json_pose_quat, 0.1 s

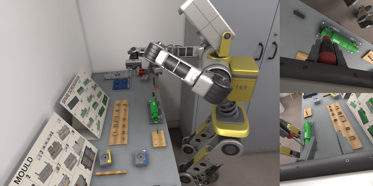R 544 -188 192, -21 86 -47, 97 24 0, 50. L 378 -142 176, 0 0 -100, -56 83 0, 29. Base. Camera 128 903 758, 28 -81 -52, -96 -29 -7
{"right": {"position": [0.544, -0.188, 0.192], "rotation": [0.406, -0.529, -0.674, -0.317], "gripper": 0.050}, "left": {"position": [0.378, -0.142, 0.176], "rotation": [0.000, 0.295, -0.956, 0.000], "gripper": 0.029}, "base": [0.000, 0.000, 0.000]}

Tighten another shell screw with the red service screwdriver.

{"left": {"position": [0.378, -0.141, 0.173], "rotation": [0.000, 0.137, -0.991, 0.000], "gripper": 0.022}}
